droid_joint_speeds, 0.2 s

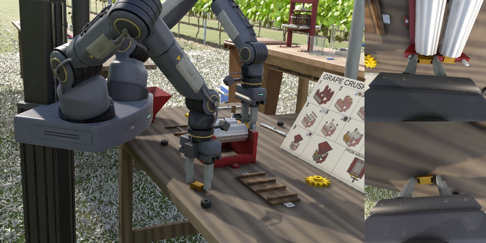R joints 27 53 30 113 -76 45 -1, 416 -197 23, 0 -1 -100, 88 -48 0, 54. L joints -13 48 1 92 -28 47 -107, 503 99 116, 1 0 -100, -63 77 0, 37. Torso joints 590. Base. Camera 678 -1339 519, -25 93 -27, 96 27 4

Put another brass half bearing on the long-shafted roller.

[0.01, 0.00, 0.00, 0.00, 0.00, 0.00, -0.01, 0.87, -0.01, 0.01, 0.00, 0.00, -0.01, -0.01, 0.01, 0.53, 0.001, 0.000, 0.000, 0.00]
